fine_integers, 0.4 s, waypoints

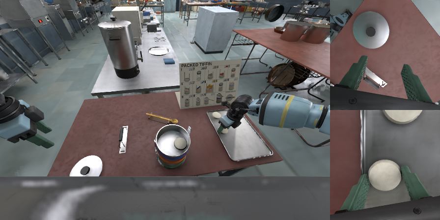R 476 -344 27, 1 0 -100, 46 -89 0, 56. L 311 399 247, 0 0 -100, 77 64 0, 60. Base. Head 0 49. Camera 133 0 586, 66 0 -75, 0 -100 0
47618,-34352,2676,30519,7378,92,5618,31089,39895,24657,13384,28394,-24,5959,0,0,0,0,8495

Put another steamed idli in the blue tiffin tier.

47614,-34345,3377,30506,7391,94,5152,31091,39895,24657,13388,28397,-28,5958,9,6,-1,0,8477
